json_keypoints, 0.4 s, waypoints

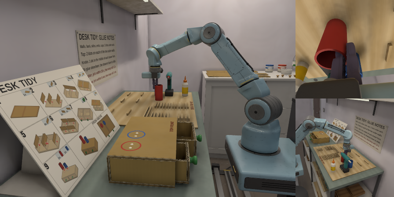R 561 -277 947, 0 0 -100, 100 0 0, 3. Base. Camera 378 915 1205, 18 -95 -26, -98 -18 -3
{"arm": {"points": [560.8, -276.4, 1067.1, 549.3, -276.7, 947.1, 572.6, -276.7, 947.1]}, "base": [0.0, 0.0, 0.000]}

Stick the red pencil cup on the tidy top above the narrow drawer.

{"arm": {"points": [551.6, -124.7, 1113.9, 542.1, -121.0, 994.0, 560.9, -127.9, 993.9]}, "base": [0.0, -0.1, 0.000]}
